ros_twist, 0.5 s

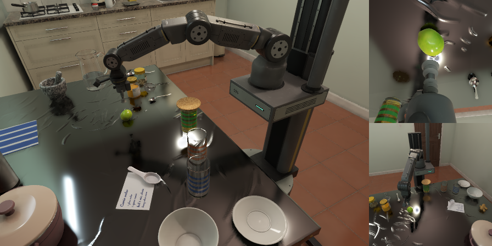R 671 -225 95, 0 0 -100, 0 -100 0, 40. Base. Camera 809 721 632, -34 -73 -59, -90 44 -4

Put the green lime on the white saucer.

twist: {linear: {x: 0.000, y: -0.002, z: -0.026}, angular: {x: 0.00, y: 0.00, z: 0.00}}
gripper: {position: 0.040}
cmd_vel: {linear: {x: 0.000, y: 0.000}, angular: {z: 0.000}}
